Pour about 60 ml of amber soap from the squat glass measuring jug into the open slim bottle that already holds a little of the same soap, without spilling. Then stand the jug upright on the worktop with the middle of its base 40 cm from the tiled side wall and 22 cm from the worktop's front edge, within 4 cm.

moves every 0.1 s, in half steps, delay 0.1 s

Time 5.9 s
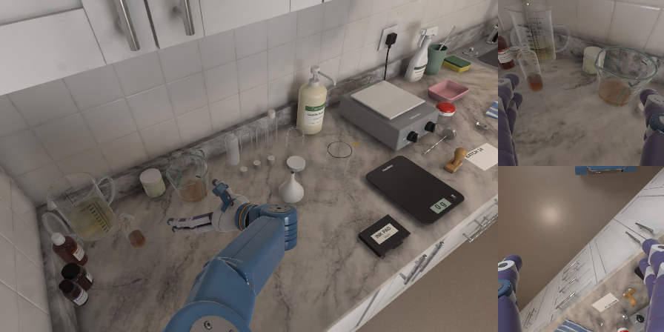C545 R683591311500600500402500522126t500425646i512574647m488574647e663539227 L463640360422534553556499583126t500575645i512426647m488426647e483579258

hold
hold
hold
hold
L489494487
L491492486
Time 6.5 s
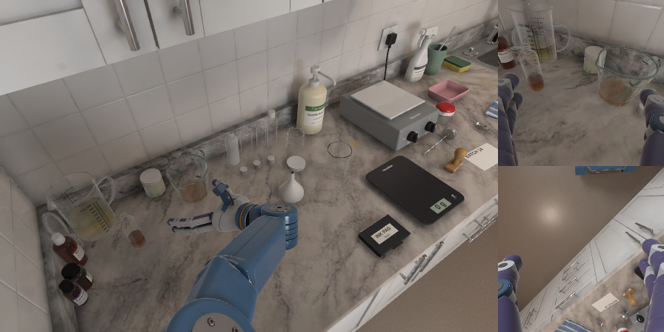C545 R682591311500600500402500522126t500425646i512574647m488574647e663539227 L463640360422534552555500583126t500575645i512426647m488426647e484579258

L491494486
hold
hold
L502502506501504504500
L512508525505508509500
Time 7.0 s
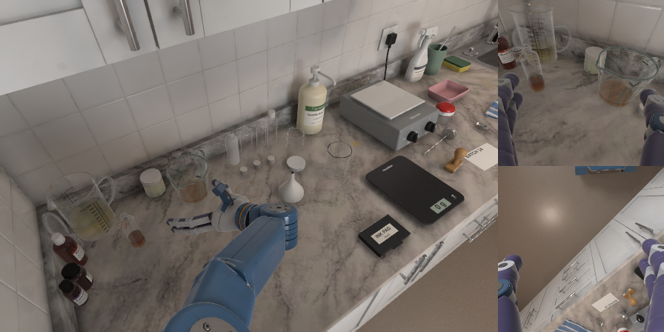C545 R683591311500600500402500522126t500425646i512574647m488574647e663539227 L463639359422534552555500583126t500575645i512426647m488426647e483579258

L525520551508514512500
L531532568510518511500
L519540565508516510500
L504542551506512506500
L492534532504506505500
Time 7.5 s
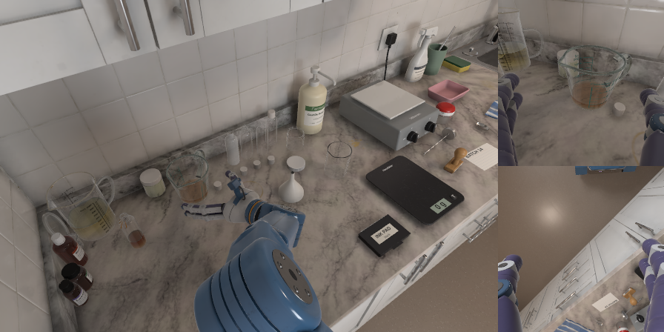C545 R683591311500600500402500522126t500425646i512574647m488574647e663539227 L469646374426523563564500576126t500575645i512426647m488426647e499577275

L486524515
L487512504
hold
L496496493500500500500
L495496491
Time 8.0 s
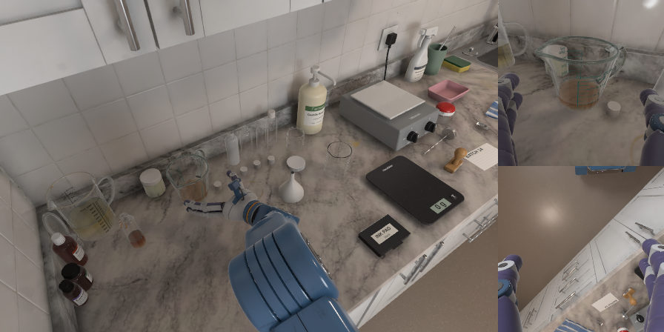C545 R683591311500600500402500522126t500425646i512574647m488574647e663539227 L468652381427520565567500575126t500575645i512426647m488426647e505581281

L492498494t500495500i500505500m500505500
L484504503500498500500
L477514512500496500500t500495500i500505500m500505500
L464520524500494500500t500496500i500504500m500504500
L454524532498494501500t500497501i500503501m500503501
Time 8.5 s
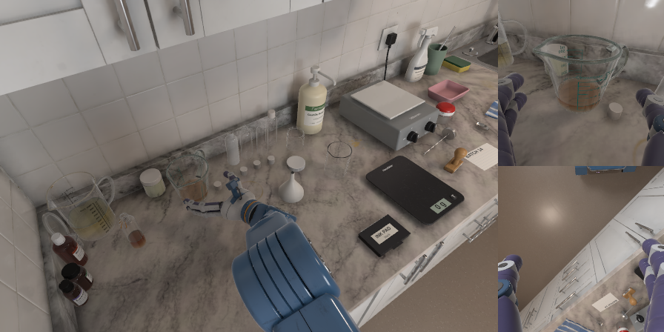C545 R683591311500600500402500522126t500425646i512574647m488574647e663539227 L466654383426521564566500575122t500570646i512431647m488431647e506583283

L450522533498494501500t500487503i500510502m500510502
L451516531500496500500t500497501i500503501m500503501
L457508524t500490502i500509501m500509501
L466504517500498500500t500503499i500498499m500498499
L473500509t500506497i500495498m500495498
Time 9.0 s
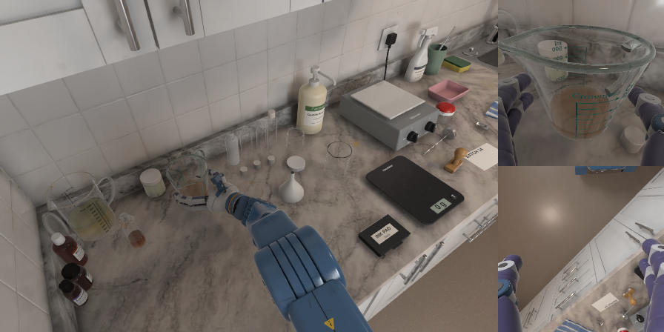C545 R682591311500600500402500522126t500425646i512574647m488574647e663539227 L454660393424521561563500578105t500561648i512439648m488439648e512596291

L482496502t500508497
L487496494
hold
hold
L497494484t500493500i500505500m500505500
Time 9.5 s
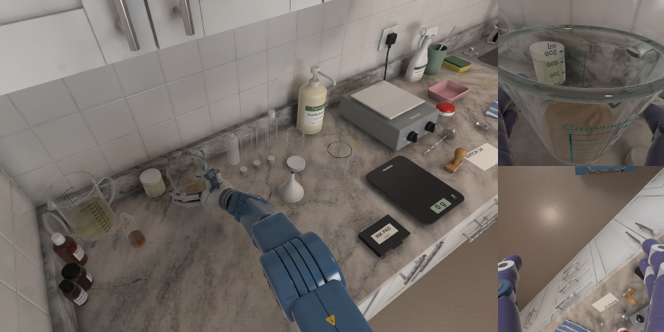C545 R682591311500600500402500522126t500425646i512574647m488574647e663539227 L450661396424521561563500578116t500567645i512434646m488434646e513602292

hold
Li500505500m500505500
Li500505500m500505500
Li500505500m500505500
Lt500499500i500506500m500506500
Lt500497500i500506500m500506500
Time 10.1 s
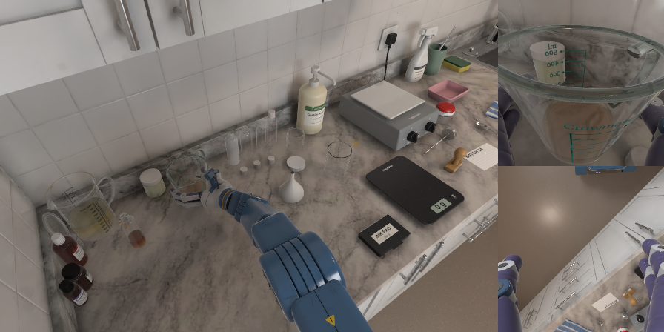C545 R682591311500600500402500522126t500425646i512574647m488574647e663539227 L450661396424521561563500578101t500560645i512442646m488442646e513601292

Lt500496500i500500501m500506500
Lt500496500i500499500m500506500
Lt500496501i500506501
Lt500483501i500517501m500515501
Lt500470499i500526500m500525500
L498492486t500466498i500528499m500528499
L499484484t500465497i500529499m500529498
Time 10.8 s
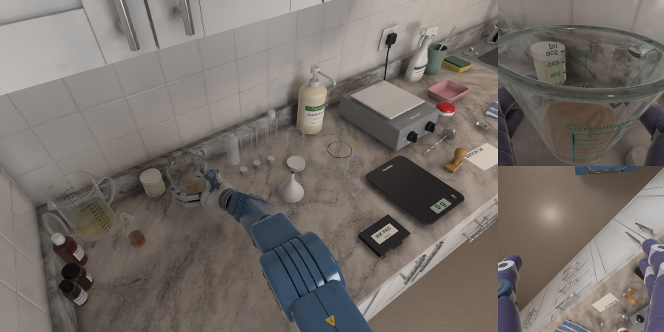C545 R682591311500600500402500522126t500425646i512574647m488574647e663539227 L450661396424521561562500578092t500556646i512445647m488448647e513601292

L500474481i500529498
L500458479
L501446479
L503444476
L501452479
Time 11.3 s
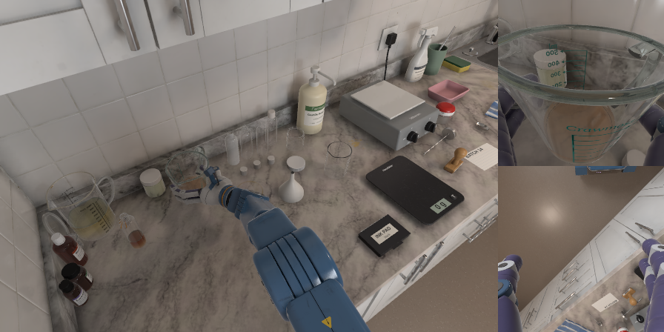C545 R682591311500600500402500522126t500425646i512574647m488574647e663539227 L451655395424521561563500578092t500556646i512445647m488448647e511595290

L498464482
L497474484
L499484485
hold
L498490488
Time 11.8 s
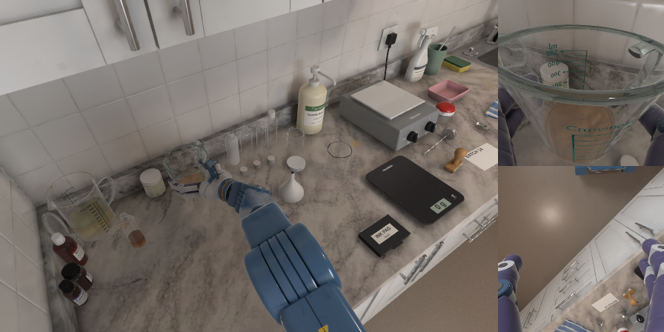C545 R682591311500600500402500522126t500425646i512574647m488574647e663539227 L451649394424521561562500578092t500556646i512445647m488448647e509590287

hold
L496490487
L489480485504500499500
L479466482510502497500
L465460476516504497500
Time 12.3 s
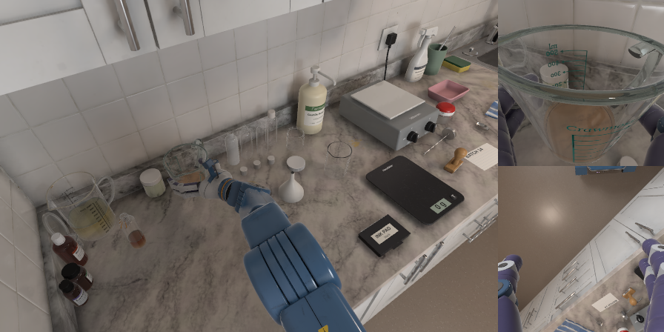C545 R682591311500600500402500522126t500425646i512574647m488574647e663539227 L451648394424521561563499578092t500556646i512445647m488448647e508589287

L452462469522504495500
L445468465529504493500
L445470465532504489500
L449474466532504489500
L455474464533504491500
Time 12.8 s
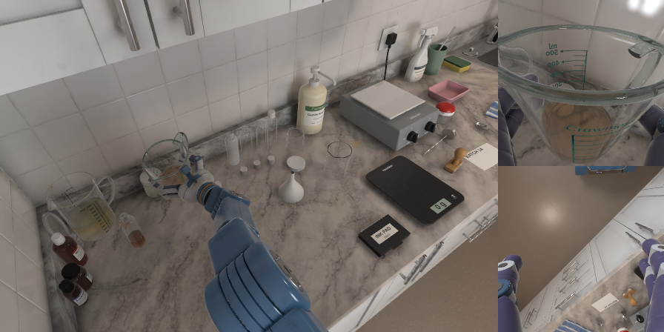C545 R682591311500600500402500522126t500425646i512574647m488574647e663539227 L440640389428512568565479573092t500555646i512445647m488448647e497588278

L460480462533504491500
L463480464532504489500
L465482463532502489500
L469482464533502491500
L474484464533502491500
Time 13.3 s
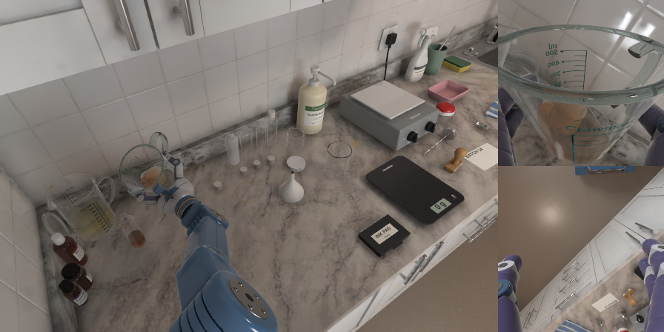C545 R682591311500600500402500522126t500425646i512574647m488574647e663539227 L430637383431497572565453559092t500555646i512445647m488448647e488592271

L476484466532500489500
L481486468529500491500
L486486471525500492500
L489488474521500493500
L492486475517498494500
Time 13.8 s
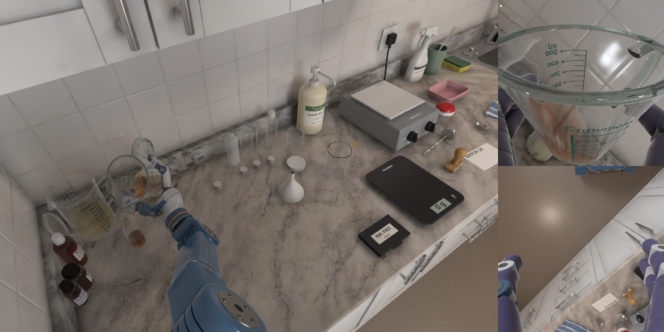C545 R682591311500600500402500522126t500425646i512574647m488574647e663539227 L426635377431483571561433543092t500555646i512445647m488448647e485596270

L493488479511498496500
L494488483508500498500
L497488484506500498500
L498488486
hold
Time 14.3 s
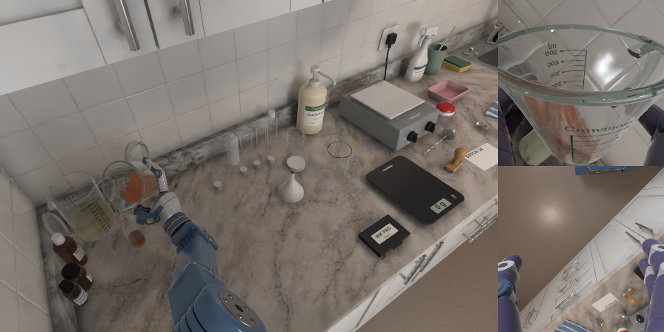C545 R682591311500600500402500522126t500425646i512574647m488574647e663539227 L425635375431478569558427535092t500555646i512445647m488448647e485597270

hold
hold
hold
L500488487
L499486485
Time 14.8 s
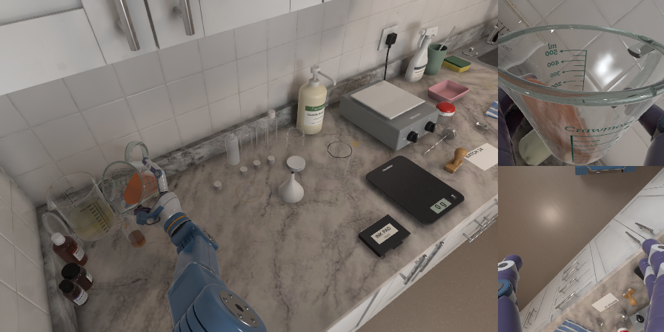C545 R682591311500600500402500522126t500425646i512574647m488574647e663539227 L424635375431478568558426535092t500555646i512445647m488448647e485597270

hold
hold
L498490488
hold
hold
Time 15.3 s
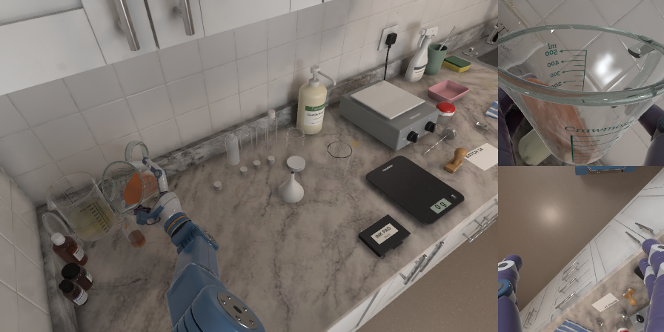C545 R682591311500600500402500522126t500425646i512574647m488574647e663539227 L425635375431478568558426535092t500555646i512445647m488448647e485597270

hold
hold
hold
hold
hold
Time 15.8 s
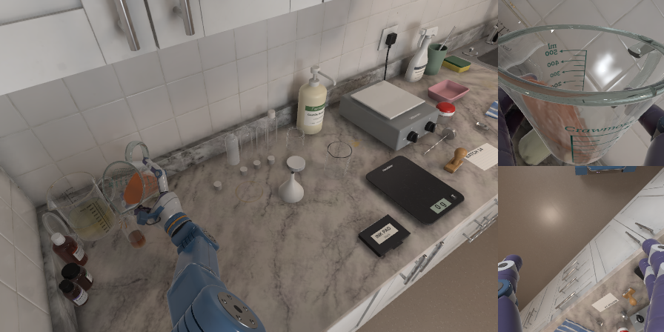C545 R682591311500600500402500522126t500425646i512574647m488574647e663539227 L425635375431478568558426535092t500555646i512445647m488448647e485597270

hold
hold
hold
hold
hold
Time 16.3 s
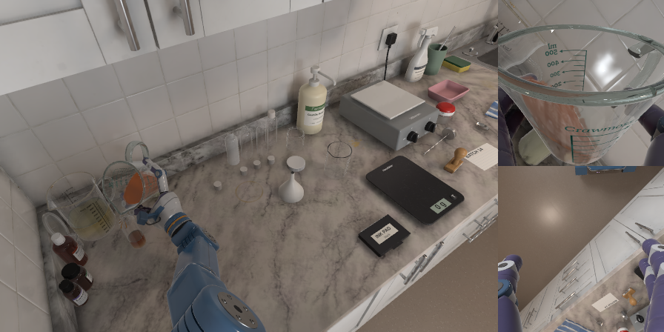C545 R682591311500600500402500522126t500425646i512574647m488574647e663539227 L425635375431478568558426535092t500555646i512445647m488448647e485597270

hold
hold
hold
hold
hold
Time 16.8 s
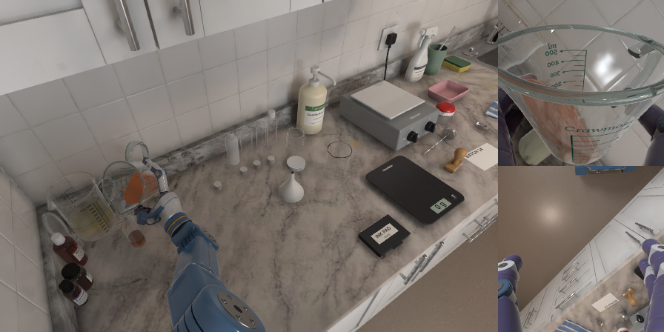C545 R682591311500600500402500522126t500425646i512574647m488574647e663539227 L425635375431478568558426535092t500555646i512445647m488448647e485597270

hold
hold
hold
hold
hold
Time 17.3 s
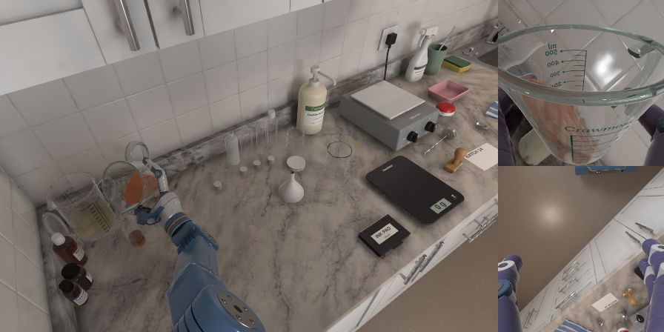C545 R682591311500600500402500522126t500425646i512574647m488574647e663539227 L425635375431478568558426535092t500555646i512445647m488448647e485597270

hold
hold
hold
hold
hold
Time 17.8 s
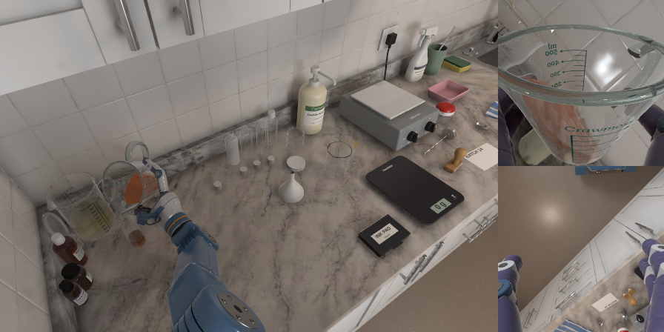C545 R682591311500600500402500522126t500425646i512574647m488574647e663539227 L425635375431478568558426535092t500555646i512445647m488448647e485597270

hold
hold
L499484484503500497500
L500482481510502492500
L498480480515500493500
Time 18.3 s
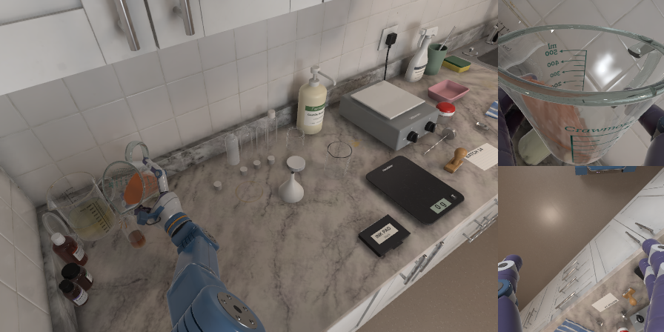C545 R682591311500600500402500522126t500425646i512574647m488574647e663539227 L425634375431478568558426534092t500555646i512445647m488448647e485597269

L496478482517500494500
L495478485515500495500
L495480485513500496500
L498484486508498498500
L498486486504498499500
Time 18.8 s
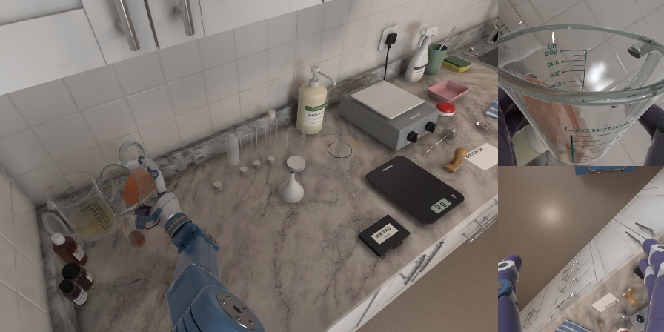C545 R682591311500600500402500522126t500425646i512574647m488574647e663539227 L425632373430472566553419523092t500555646i512445647m488447647e485597270

hold
hold
L498488488500500500500
hold
L498488488502500499500
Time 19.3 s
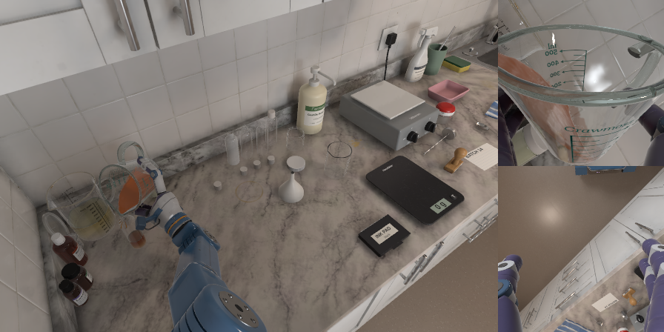C545 R682591311500600500402500522126t500425646i512574647m488574647e663539227 L425632373429472565553418521092t500555646i512445647m488447647e485597270

hold
hold
hold
L498486486502498499500
hold
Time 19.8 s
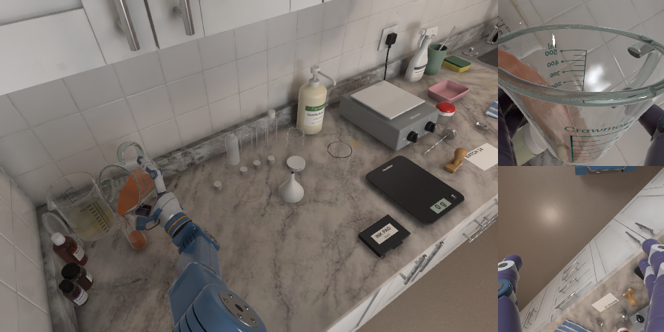C545 R682591311500600500402500522126t500425646i512574647m488574647e663539227 L425632373430472565552417520092t500555646i512445647m488447647e485597270

hold
hold
hold
L498488488502500499500
hold
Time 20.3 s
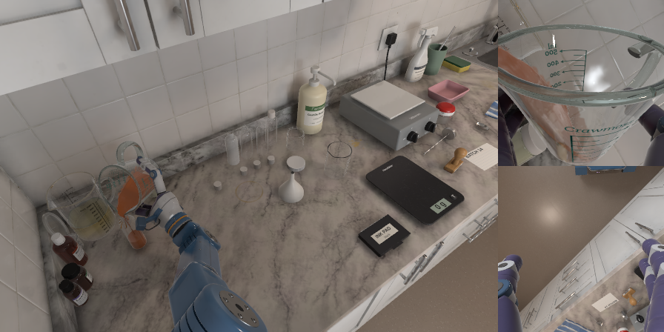C545 R682591311500600500402500522126t500425646i512574647m488574647e663539227 L425631373429471564552417520092t500555646i512445647m488447647e485597270

hold
hold
hold
hold
L498486486502498499500
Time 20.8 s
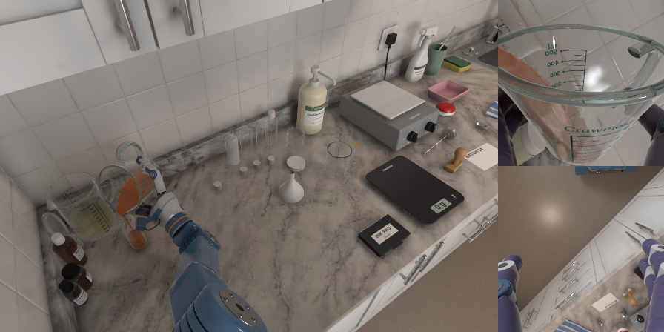C545 R682591311500600500402500522126t500425646i512574647m488574647e663539227 L425631373429471564551416519092t500555646i512445647m488447647e485597270

hold
hold
L496488489501500502500
L496488489503500501500
hold
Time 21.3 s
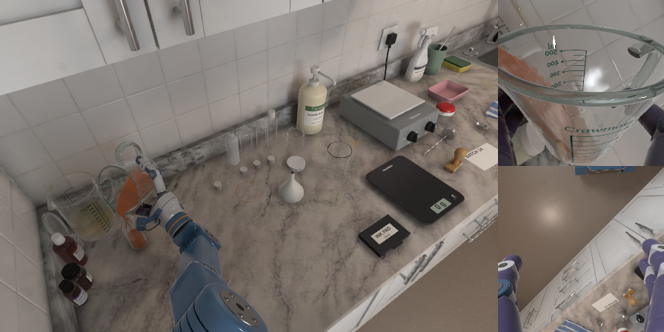C545 R682591311500600500402500522126t500425646i512574647m488574647e663539227 L425631373429470564551416518092t500555646i512445647m488447647e485597270

hold
hold
L498488486500500500500
hold
L498488488502498499500
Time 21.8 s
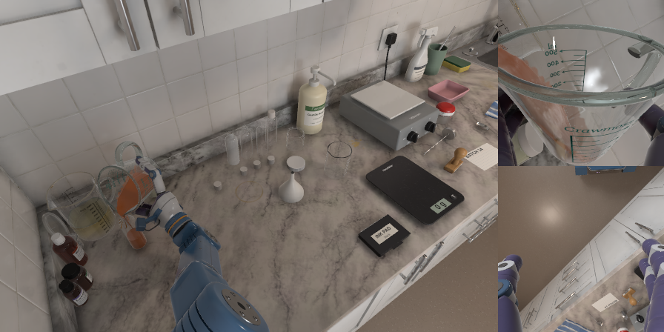C545 R682591311500600500402500522126t500425646i512574647m488574647e663539227 L425631373429470564551416517092t500555646i512445647m488447647e486597271

hold
hold
L498488486500500500500
hold
hold
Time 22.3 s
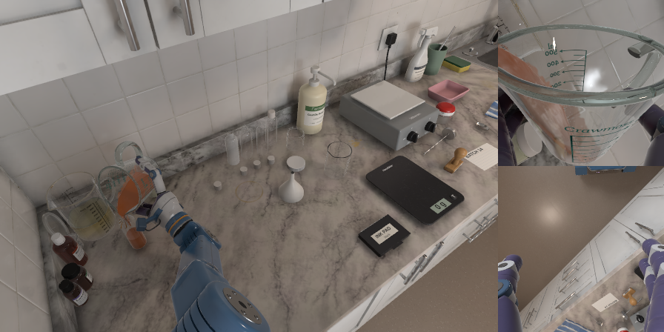C545 R682591311500600500402500522126t500425646i512574647m488574647e663539227 L425631373429469563551415516092t500555646i512445647m488447647e486597271

hold
hold
L499488490
hold
hold
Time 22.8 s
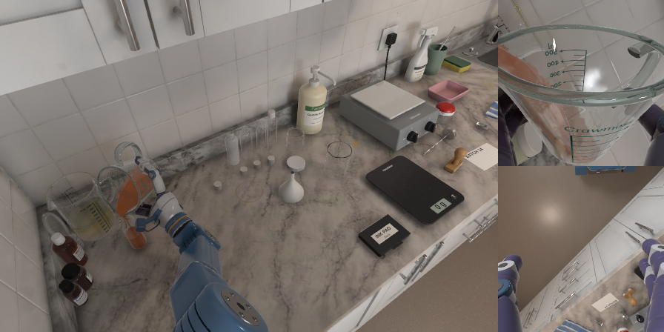C545 R682591311500600500402500522126t500425646i512574647m488574647e663539227 L425630372429470563550415516092t500555646i512445647m488447647e486597271

hold
hold
Lt500467497i500531499
L496486489502500499500
hold
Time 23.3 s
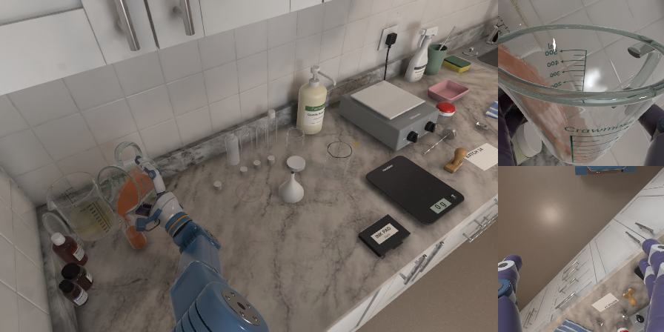C545 R682591311500600500402500522126t500425646i512574647m488574647e663539227 L425630372429470563550415516092t500555646i512445647m488447647e486597271

hold
hold
L498488486
L498488486502498499500
hold
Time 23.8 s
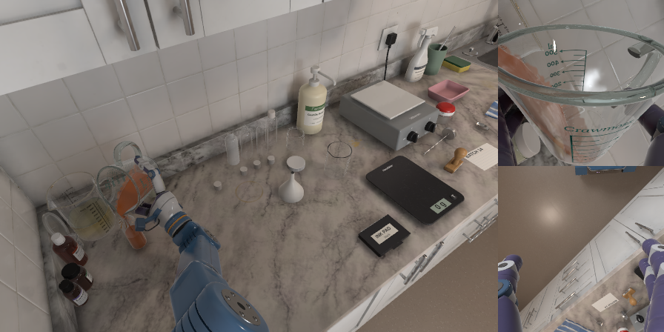C545 R682591311500600500402500522126t500425646i512574647m488574647e663539227 L424630372429469563550415515092t500555646i512445647m488447647e486597271

L500486487
L498486488500500500500
hold
L498488486503500501500
hold
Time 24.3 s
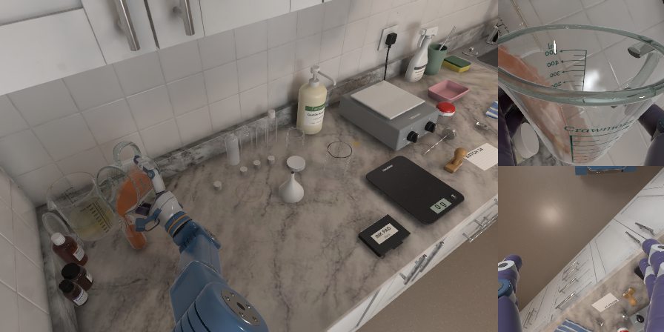C545 R682591311500600500402500522126t500425646i512574647m488574647e663539227 L424630372428469563549414514092t500555646i512445647m488447647e486597270

L498488488
hold
L498488488502498499500
hold
L498488488
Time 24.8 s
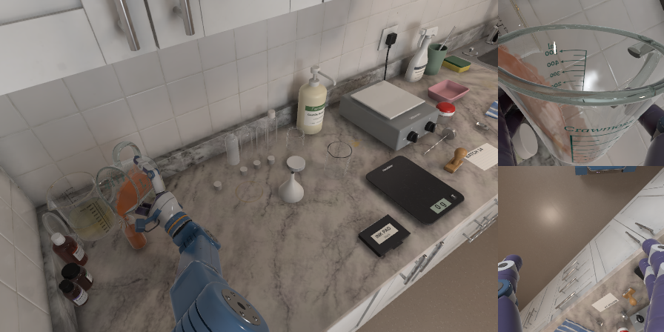C545 R682591311500600500402500522126t500425646i512574647m488574647e663539227 L424629372428468562549414513092t500555646i512445647m488447647e486597271

L496488489500500500500
L496488487502500499500
L498488486
hold
hold
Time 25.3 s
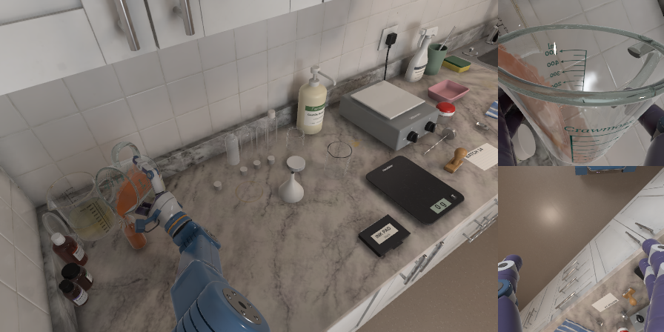C545 R682591311500600500402500522126t500425646i512574647m488574647e663539227 L424629372428468562549413511092t500555646i512445647m488447647e486597271

L498486488502500499500
hold
hold
L498488486500498500500
L498488486502498499500
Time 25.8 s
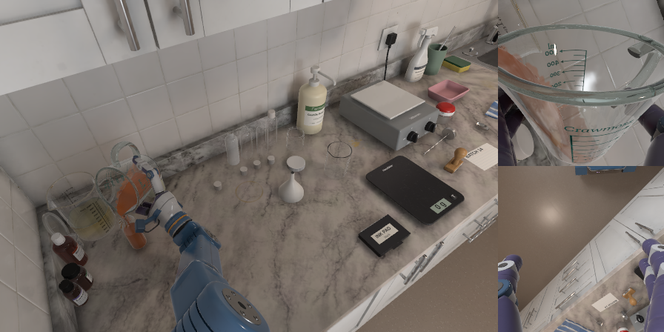C545 R682591311500600500402500522126t500425646i512574647m488574647e663539227 L424629372428467561548413510092t500555646i512445647m488447647e486597271

hold
hold
L496488489502500499500
hold
L498486488
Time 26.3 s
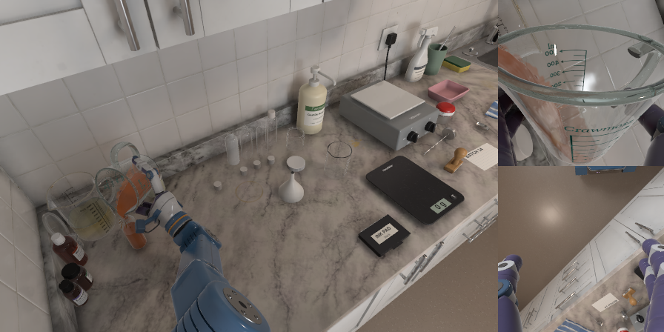C545 R682591311500600500402500522126t500425646i512574647m488574647e663539227 L424629371428467561548413509092t500555646i512445647m488447647e486597271

hold
L498488486502498499500
hold
L498488488503500501500
hold
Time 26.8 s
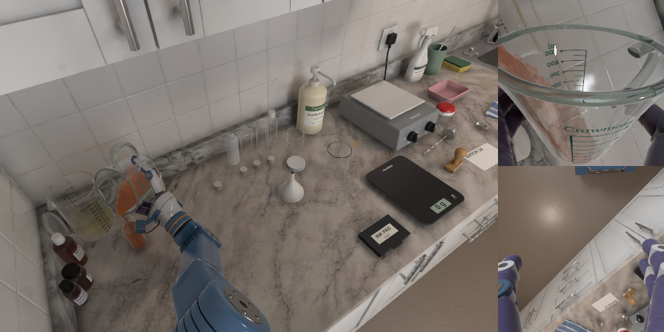C545 R682591311500600500402500522126t500425646i512574647m488574647e663539227 L424628371427467560547412508092t500555646i512445647m488447647e486597271

L496488487502500499500
L496486487
L498486486502498499500
hold
L498488488502500499500
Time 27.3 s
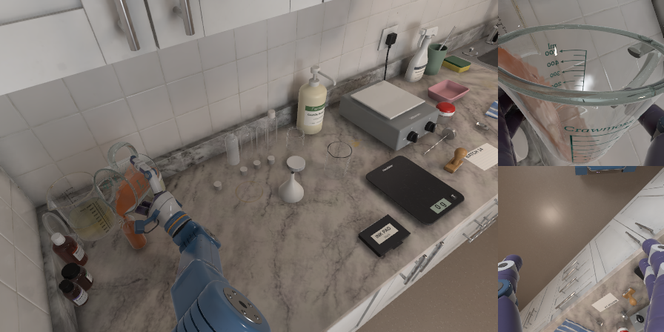C545 R682591311500600500402500522126t500425646i512574647m488574647e663539227 L424628371427466560547412506092t500555646i512445647m488447647e486597271

L496488489502500499500
hold
L498488486502498499500
hold
L498486488502500499500
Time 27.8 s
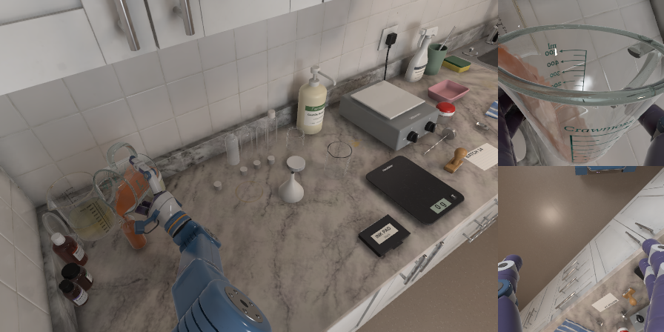C545 R682591311500600500402500522126t500425646i512574647m488574647e663539227 L424628371427465559546411505092t500555646i512445647m488447647e486597272

hold
hold
hold
hold
hold
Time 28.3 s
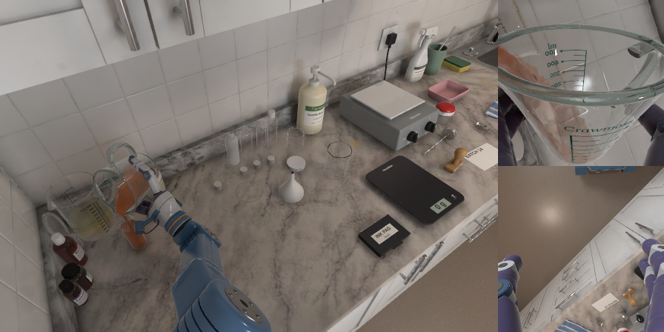C545 R682591311500600500402500522126t500425646i512574647m488574647e663539227 L424627371427465559546411503092t500555646i512445647m488447647e486597271

hold
hold
L498490488
L499492490497498503500
L499494492493498504500
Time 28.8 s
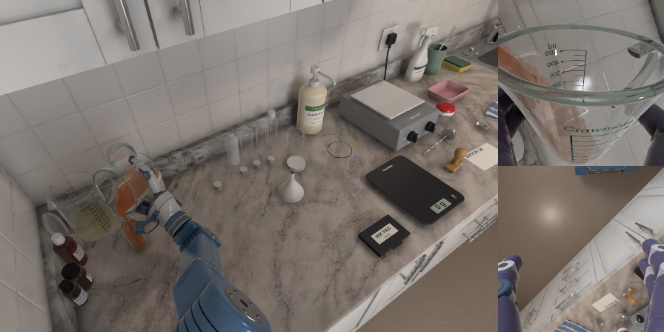C545 R682591311500600500402500522126t500425646i512574647m488574647e663539227 L424627371427465559546411504092t500555646i512445647m488447647e486597271

L500496494489500506500
L500498494485500505500
L500500494481500506500
L501502496478500509500
L501504496476500510500
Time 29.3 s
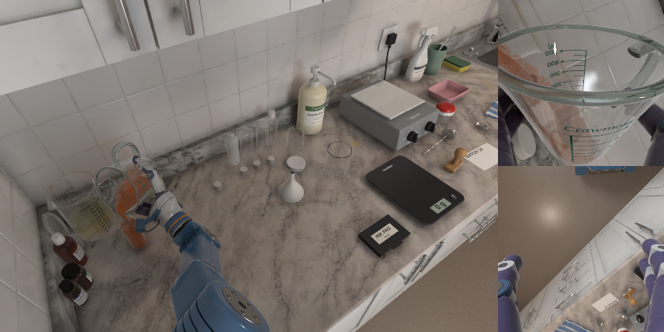C545 R682591311500600500402500522126t500425646i512574647m488574647e663539227 L424630372428469562549414513092t500555646i512445647m488447647e486597271

L501504496476498510500
L500504494478498509500
L499502492477500507500
L499498490483500506500
L498494488489500504500
